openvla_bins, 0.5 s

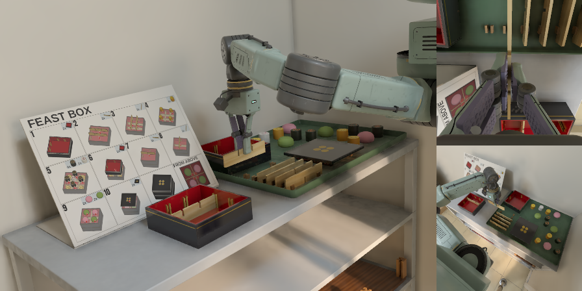R 67 4 1233, 9 96 27, 70 14 -70, 3. Base. Camera 458, -10 -96 -28

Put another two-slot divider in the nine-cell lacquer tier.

89 145 45 125 126 131 0 128 128 128
